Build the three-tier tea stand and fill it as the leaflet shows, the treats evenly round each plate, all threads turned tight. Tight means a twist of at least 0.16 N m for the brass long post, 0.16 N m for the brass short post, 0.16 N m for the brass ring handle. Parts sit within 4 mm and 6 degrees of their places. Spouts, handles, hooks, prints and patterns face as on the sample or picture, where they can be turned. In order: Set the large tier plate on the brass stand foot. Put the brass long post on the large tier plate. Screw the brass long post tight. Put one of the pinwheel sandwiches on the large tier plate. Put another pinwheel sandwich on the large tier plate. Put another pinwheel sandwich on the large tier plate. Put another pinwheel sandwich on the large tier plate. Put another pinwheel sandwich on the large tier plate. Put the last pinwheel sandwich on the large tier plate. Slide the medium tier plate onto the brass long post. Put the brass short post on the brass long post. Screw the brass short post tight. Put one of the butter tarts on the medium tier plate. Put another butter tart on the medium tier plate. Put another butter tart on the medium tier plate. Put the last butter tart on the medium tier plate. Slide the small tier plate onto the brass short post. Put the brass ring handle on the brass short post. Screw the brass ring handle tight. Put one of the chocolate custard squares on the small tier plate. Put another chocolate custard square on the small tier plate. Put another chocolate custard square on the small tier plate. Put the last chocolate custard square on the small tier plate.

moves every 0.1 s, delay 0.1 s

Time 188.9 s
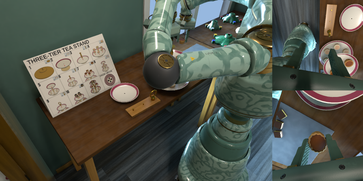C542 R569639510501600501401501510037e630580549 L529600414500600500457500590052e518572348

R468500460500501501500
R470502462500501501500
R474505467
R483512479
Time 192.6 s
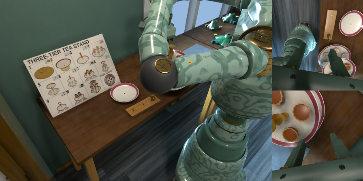C542 R528628489500600500400500509056e591574529 L522600409500600500453500588052e515572343

R500500500 B522520529
B521520528
B520518526
B517515523
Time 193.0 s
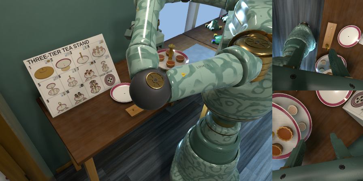C542 R509629477500600500400500500056e570574523 L511600396500600500445500584052e509572330

B513512518
B508507511
B504503504
hold
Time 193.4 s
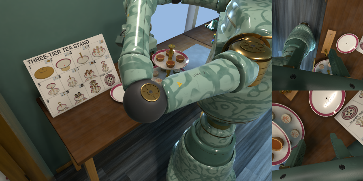C542 R500629470500600500400500495056e556574517 L505600389500600500441500581052e507572322

hold
hold
hold
R500506501500507498497 L498508503499492499465
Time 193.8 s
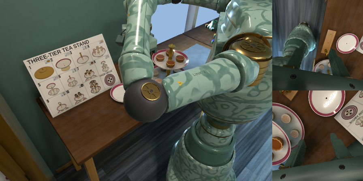C542 R500629470500600500400500495056e556574517 L505600389500600500441500581052e506572322

R499513502500516496500 L496517508498484498500
R498521502499524495497 L493527513497476497500
R497525502499529493500 L491532515496470496500
R497527501498531493497 L491535516497468495500
